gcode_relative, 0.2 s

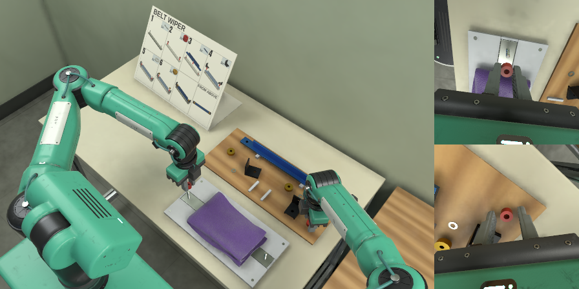R 628 -180 15, 0 0 -100, -70 -72 0, 36. L 448 150 94, 0 0 -100, 100 0 0, 19. Base. Camera 20 -370 1131, 45 42 -79, 67 -74 -1

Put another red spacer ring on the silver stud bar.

T1 G91 G1 X0.0 Y0.0 Z0.0 A0.0 B0.0 C0.0 S0.0
T2 G91 G1 X0.5 Y3.1 Z-16.2 A0.0 B0.0 C0.0 S0.0
